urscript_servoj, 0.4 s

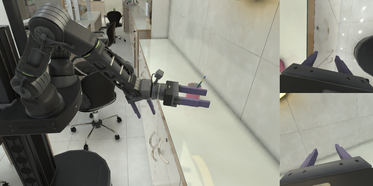R joints 16 27 7 117 7 -55 153, 707 -335 424, 96 -26 -6, -26 -97 0, 71. L joints -79 72 -57 101 57 32 78, 528 -100 197, 37 -6 -93, -91 16 -37, 70. Torso joints 581. Camera 423 -900 779, 8 87 -50, 100 -9 0
servoj([0.2724, 0.4630, 0.1216, 2.0356, 0.1255, -0.9681, 2.6721]) # right
rq_move(90) # right
servoj([-1.3732, 1.2610, -0.9967, 1.7614, 0.9913, 0.5595, 1.3544]) # left
rq_move(94) # left
set_torso([0.581])

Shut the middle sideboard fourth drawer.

halt
